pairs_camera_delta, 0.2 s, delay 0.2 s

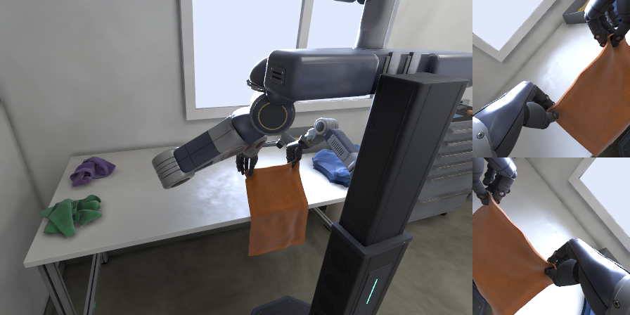R 248 32 1138, -4 89 45, -64 -37 67, 0, tips 18 43 123, 22 54 126, 3 48 125, -13 47 121, -28 49 109. L 55 62 1063, -5 89 46, 9 46 -88, 0, tips 16 -40 124, 22 -51 126, 4 -49 126, -13 -47 122, -28 -49 110. Base. Camera 1491, 4 -89 -46

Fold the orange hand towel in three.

R: position x=+0 y=+0 z=-1 rotation rx=+0.1 ry=+0.0 rz=+0.0 thumb thumb_x=+4 thumb_y=+38 thumb_z=-24 index index_x=-4 index_y=-27 index_z=-14 middle middle_x=+3 middle_y=-12 middle_z=-7 ring ring_x=+0 ring_y=+0 ring_z=+0 | L: position x=+0 y=+0 z=-1 rotation rx=+0.1 ry=+0.0 rz=+0.0 thumb thumb_x=+6 thumb_y=-43 thumb_z=-26 index index_x=-4 index_y=+26 index_z=-15 middle middle_x=+1 middle_y=+15 middle_z=-9 ring ring_x=+0 ring_y=+0 ring_z=+0 little little_x=+0 little_y=+0 little_z=+0 | base forward=+0 left=+0 turn_left=+0.0
